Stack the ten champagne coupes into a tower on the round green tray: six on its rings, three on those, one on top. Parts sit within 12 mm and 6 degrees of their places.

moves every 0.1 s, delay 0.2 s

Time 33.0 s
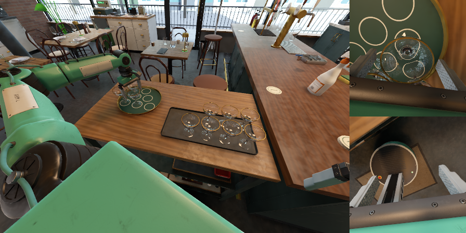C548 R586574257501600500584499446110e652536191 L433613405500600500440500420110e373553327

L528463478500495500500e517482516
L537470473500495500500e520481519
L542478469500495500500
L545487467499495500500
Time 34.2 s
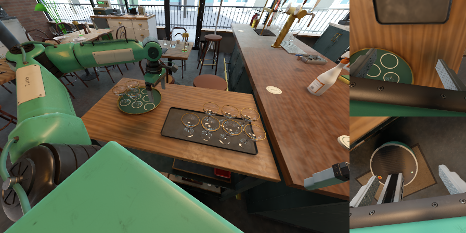C548 R586573258501600500584499446110e652536191 L483596371500600501460501408110e392538342

L547507466499495500500e549487524
L546509467500495500500e551488522
L543510469500495500500e550491519
L539510472500495499500
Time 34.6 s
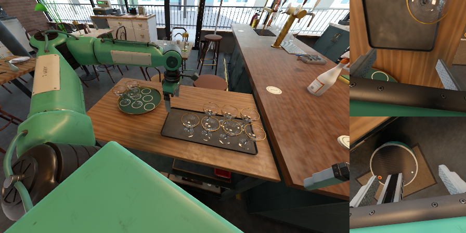C548 R586573258501600500584499446110e652536191 L502599358499600501467500405110e409532350

L533512476500494499500
L526513481500494499500
L517514487500495500500
L509513492500497500500
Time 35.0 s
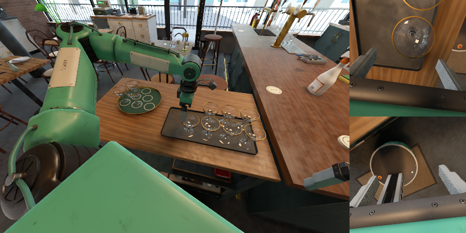C548 R586573258501600500584499446110e652536192 L516604349500600501475501403110e424529355

L504510496499498500500
L501506498
L500503498500499499500
L500501498
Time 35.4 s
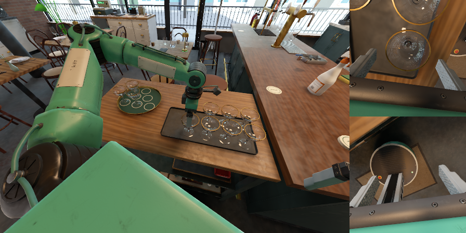C548 R586573258501600500584499446110e652536192 L519608347500600500479500402110e428531356

hold
hold
L502510498e509507504
L503520497e513510505
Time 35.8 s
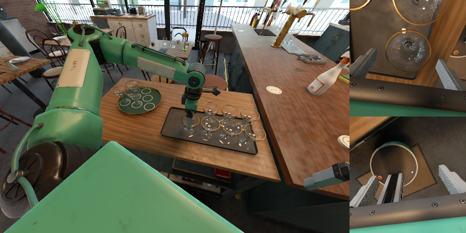C548 R586573258501600500584499446110e652536192 L519608347501600500479500402110e427531356

L502522497
L501517498
L500510498
L500505498
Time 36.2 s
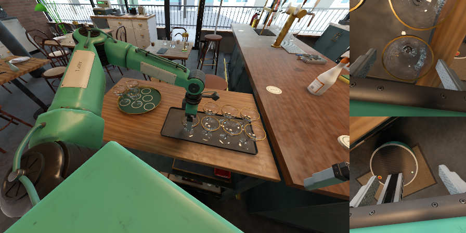C548 R586573258501600500584499446110e652536192 L519616347500600500479500402110e430534357

L500502498
hold
L500500498500500501474
hold
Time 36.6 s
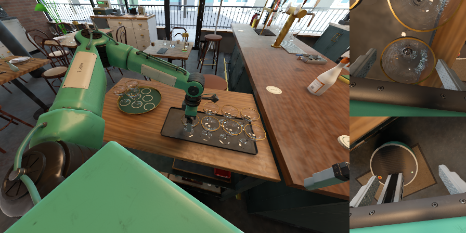C548 R586573258501600500584499446110e652536192 L519617347501600500479500402110e430534357

L501500498
hold
hold
hold
L500495498
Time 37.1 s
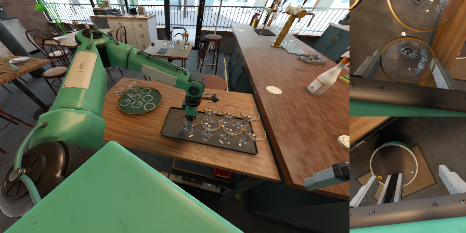C548 R586573258501600500584499446110e652536192 L519617347500600500479500402089e430534358

L500485499500499500500
L494474505500498500500
L486468514501496500500
L477471524501494500500e475496493
L470478531500493500500e470500492
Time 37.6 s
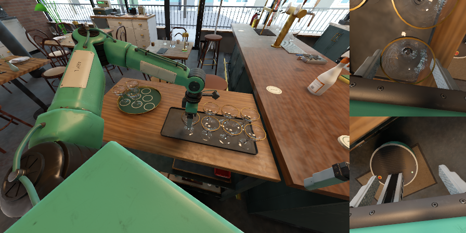C548 R586573258501600500584499446110e651536192 L517610349500600500481500402089e425531356

L465485536500493500500e471506492
L464490538500494500500e474510493
L464492538500494500500e479511494
L464495538501493500500e483511495
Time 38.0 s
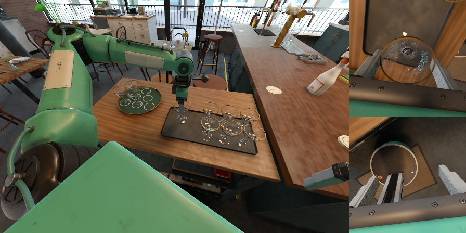C548 R586573258501600500584499446110e652536192 L505601363500600500491500400089e409532350

L464497538501493501500e487509496
L464498538500494501500e492509498
L464499538500494500500e495508499
L464500538501493500500e497507500
